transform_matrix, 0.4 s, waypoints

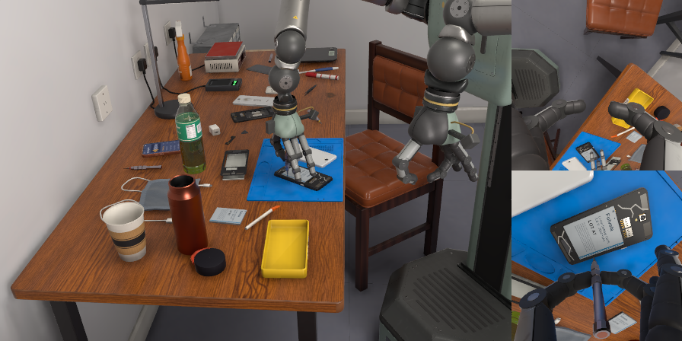R 538 -170 60, 2 0 -100, -16 99 0, 5, tips 0 -13 129, 23 81 144, 0 10 131, -23 81 144. L 473 287 217, 18 1 -98, 98 -2 18, 26, tips 0 23 129, 23 -102 129, 0 -21 131, -23 -102 129. Base. Camera 1066 996 770, -30 -81 -49, -92 39 -8
right matrix: -0.987 -0.158 0.022 0.538 -0.158 0.987 0.002 -0.170 -0.022 -0.001 -1.000 0.060; gripper: 0.005; thumb: 0.000 -0.013 0.129; index: 0.023 0.081 0.144; middle: 0.000 0.010 0.131; ring: -0.023 0.081 0.144
left matrix: 0.017 0.983 0.184 0.473 1.000 -0.019 0.007 0.287 0.011 0.183 -0.983 0.217; gripper: 0.026; thumb: 0.000 0.023 0.129; index: 0.023 -0.102 0.129; middle: 0.000 -0.021 0.131; ring: -0.023 -0.102 0.129
base: 0.000 0.000 0.000

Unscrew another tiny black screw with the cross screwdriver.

right matrix: -0.457 -0.889 0.008 0.534 -0.889 0.458 0.027 -0.171 -0.027 0.005 -1.000 0.059; gripper: 0.000; thumb: 0.000 0.008 0.113; index: 0.023 0.082 0.144; middle: 0.000 -0.023 0.099; ring: -0.023 0.082 0.144
left matrix: 0.017 0.983 0.184 0.473 1.000 -0.019 0.007 0.287 0.011 0.184 -0.983 0.217; gripper: 0.027; thumb: 0.000 0.024 0.129
